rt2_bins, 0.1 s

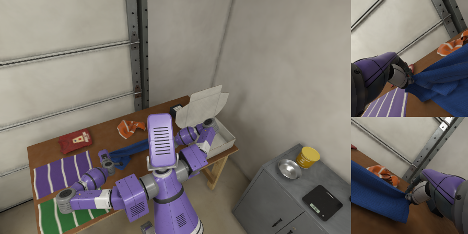R 537 -218 115, 50 -1 -87, 87 -1 50, 0, tips 17 45 123, 22 58 126, 3 53 124, -12 50 122. L 539 208 115, 49 0 -87, -87 0 -49, 0, tips 17 -43 123, 22 -58 126, 5 -55 124, -12 -51 122. Base. Camera -402 301 1390, 58 -41 -70, -51 -86 8

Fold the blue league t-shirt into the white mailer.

0 127 128 127 128 127 129 255 128 128 128 128 128 128 128 128 128 128 128 128 127 128 127 128 127 128 255 128 128 128 128 128 128 128 128 128 128 128 128 128 128 128
